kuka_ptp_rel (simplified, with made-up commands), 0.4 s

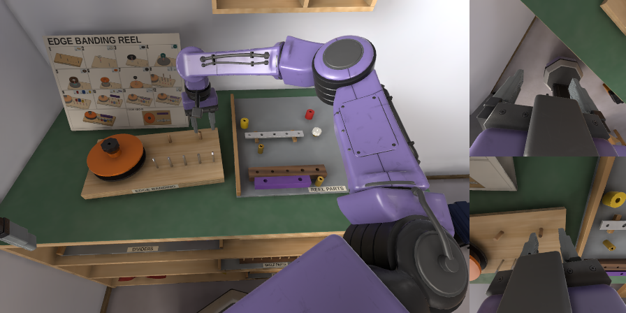R joints 111 32 56 75 -40 -89 77, 603 -221 879, 0 0 -100, -29 -96 0, 43. L joints 165 -12 -11 120 35 -58 -6, 428 277 950, 0 0 -100, 0 -100 0, 94. Torso joints 673. Base. Head -31 52. Camera 114 -39 1382, 52 -32 -79, -52 -85 0

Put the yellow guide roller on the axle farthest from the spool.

R: PTP_REL {A1 -0.16, A2 6.68, A3 1.58, A4 0.76, A5 -1.77, A6 -2.73, A7 -19.65}
L: PTP_REL {A1 -0.06, A2 0.02, A3 -0.01, A4 -0.03, A5 0.00, A6 0.02, A7 -0.02}
